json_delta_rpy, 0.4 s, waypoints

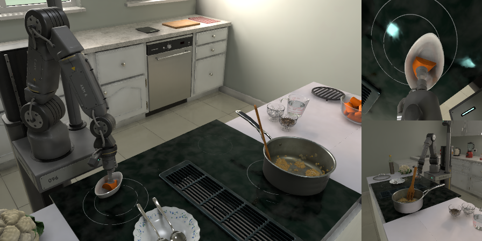R 382 77 30, 27 -12 -95, -63 -77 -8, 0. Base. Camera 1119 -264 713, -65 58 -49, 66 75 2

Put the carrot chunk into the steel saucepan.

{"arm": {"position": {"x": 37.5, "y": -0.4, "z": 105.5}, "rotation": {"roll": 0.1, "pitch": 0.4, "yaw": 3.4}}}
